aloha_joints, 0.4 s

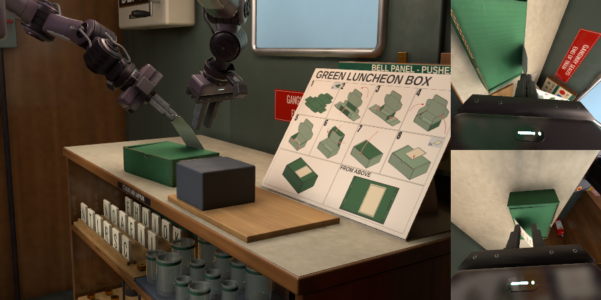R joints 82 38 -99 80 -57 20 36, 544 -104 992, -4 49 -87, -99 -14 -4, 22. L joints 62 32 -94 111 -29 -63 38, 505 -17 1002, 71 -21 -67, 70 10 71, 0. Torso joints 857. Base. Camera -71 -1217 1161, 51 84 -18, 85 -52 0
[1.091, 0.556, -1.636, 1.939, -0.498, -1.101, 0.663, 0.00, 1.436, 0.665, -1.731, 1.389, -0.988, 0.344, 0.621, 0.20, 0.857, 0.000, 0.000, 0.000]

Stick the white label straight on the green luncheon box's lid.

[1.106, 0.532, -1.776, 1.939, -0.350, -1.134, 0.634, 0.00, 1.399, 0.558, -1.727, 1.360, -0.966, 0.271, 0.681, 0.20, 0.857, 0.000, 0.000, 0.000]
